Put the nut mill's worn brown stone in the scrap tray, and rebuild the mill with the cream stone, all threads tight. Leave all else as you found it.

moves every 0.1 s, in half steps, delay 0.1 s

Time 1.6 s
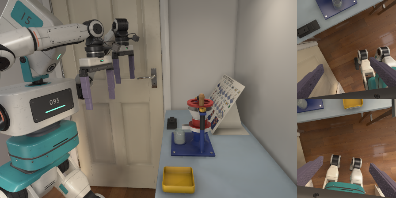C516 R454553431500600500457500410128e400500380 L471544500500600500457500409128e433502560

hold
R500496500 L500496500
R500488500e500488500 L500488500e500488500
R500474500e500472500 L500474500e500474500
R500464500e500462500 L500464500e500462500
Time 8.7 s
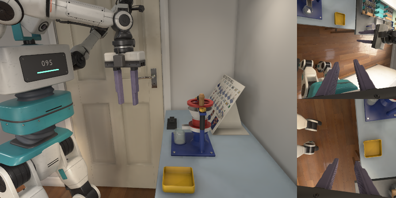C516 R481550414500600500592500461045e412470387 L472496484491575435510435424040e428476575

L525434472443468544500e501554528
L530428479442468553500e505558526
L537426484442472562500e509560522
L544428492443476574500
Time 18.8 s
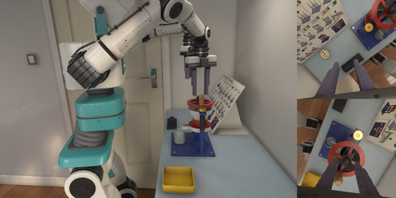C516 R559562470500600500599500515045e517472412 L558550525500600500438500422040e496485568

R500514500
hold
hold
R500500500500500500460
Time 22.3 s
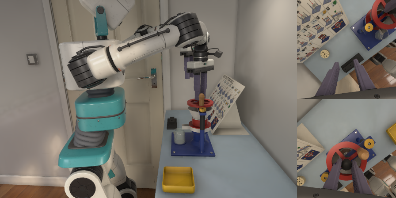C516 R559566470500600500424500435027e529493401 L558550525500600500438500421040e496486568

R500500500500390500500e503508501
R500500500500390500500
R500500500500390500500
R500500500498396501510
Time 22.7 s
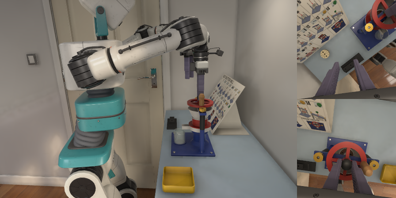C516 R559566470500600500497500400027e530496401 L558550525500600500438500421040e496486568

R500500500498434501500
R500500500500476500500
hold
R500500500500510500500
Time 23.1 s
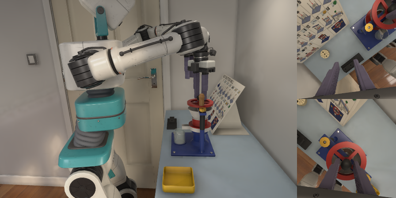C516 R559566470500600500546500411037e530498401 L558550525500600500438500421040e496486568

R500500500500548500500
R500500500500588500500
R500500500500606500500e495480504
R500500500500610500500
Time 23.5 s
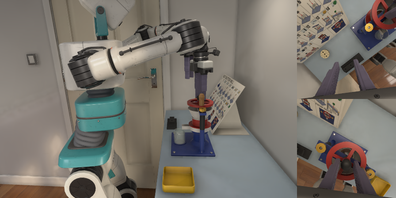C516 R559566470500600500513500401037e530497401 L558550525500600500438500421040e496486568

R500498500500612500500
R500500500500610500500
R500500500500610500500
R498500501500610500500
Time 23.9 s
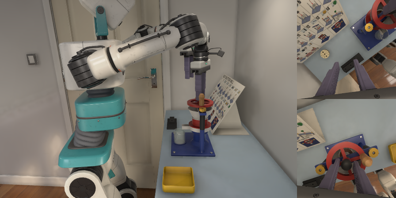C516 R559566470500600500435500424037e529493401 L558550525500600500438500422040e496486568

R500500500500610500500
R500500500500610500500e492478506
R502500499500610500500
R500498500500610500500
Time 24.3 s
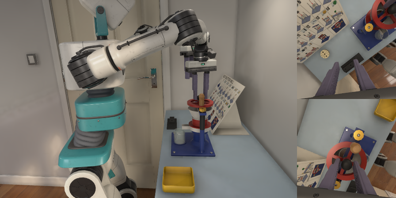C516 R559566470500600500401500487037e528490402 L558550525500600500438500421040e496486568

R500500500499610498500
R500500500499610498500
R500500500500610500500
R500500500502610499500e489476509
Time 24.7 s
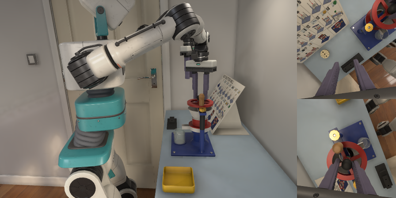C516 R559566470500600500432500573037e526486404 L558550525500600500438500421040e496486568

R500500500500610500500
R498498501500610500500
R501500502500610500500
R500500500500610500500
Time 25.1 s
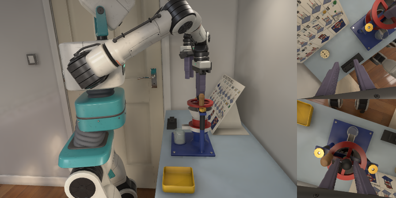C516 R559566470500600500508500600037e524482406 L558550525500600500438500421040e496486568

R500500500500610500500
R500500500500610500500e483474520
R500500500500610500500
R498498501500610500500
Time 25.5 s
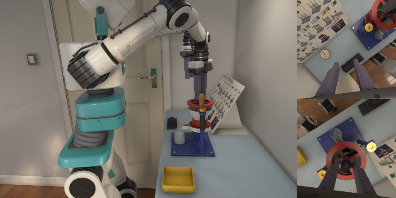C516 R559566470500600500580500560037e521477409 L558550525500600500438500421040e496486568

R498500501500610500500
R500500500498602501500
R500500500498564501500
hold
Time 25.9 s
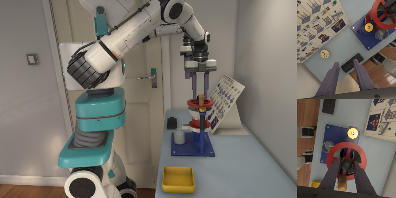C516 R559566470500600500599500483037e517472414 L558550525500600500438500422040e496486568

hold
R500500500500500500463
hold
hold
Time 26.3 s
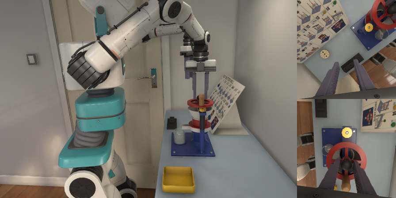C516 R559566470500600500596500473037e516472414 L558550525500600500438500422040e496486568

hold
hold
hold
R500500500500452500500
R500500500500406500500
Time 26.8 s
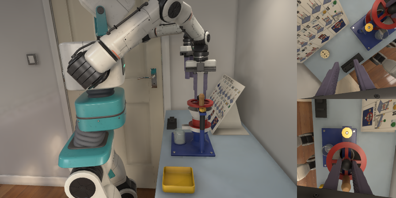C516 R559566470500600500598500478027e516472414 L558550525500600500438500421040e496486568

R500500500500392500500
R502500499501390502500
R502500499501390502500
R502500499500390500500
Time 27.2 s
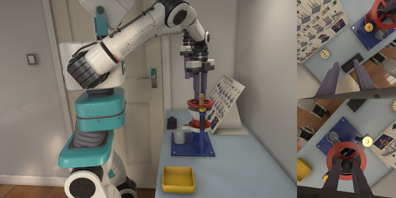C516 R558565470500600500582500557027e520476410 L558550525500600500438500421040e496486568

R502500499500390500500
R502500499500390500500
R502500499500390500500e511518491
R502500499500390500500
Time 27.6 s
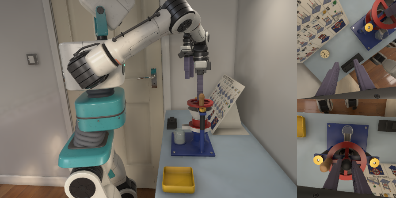C516 R558565470500600500513500599027e524481406 L558550525500600500438500421040e496486568

R503500501500390500500
R503500501500390500500
R503500501500390500500
R503500501500390500500
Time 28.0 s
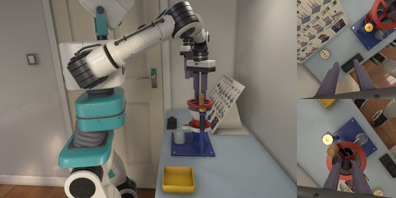C516 R558565470500600500435500576027e526486404 L558550525500600500438500421040e496486568

R503500501500390500500e507514495
R503500501500390500500
R503500501500390500500
R501500502500390500500
